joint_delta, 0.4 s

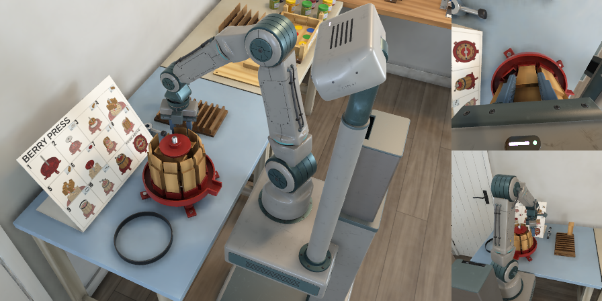R joints 20 10 13 123 -3 47 68, 439 -56 163, 0 0 -100, -95 -30 0, 39. Torso joints 456. Base. Camera -96 795 1146, 28 -62 -73, -91 -40 0

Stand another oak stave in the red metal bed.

R501499500498500503499515 B500500500
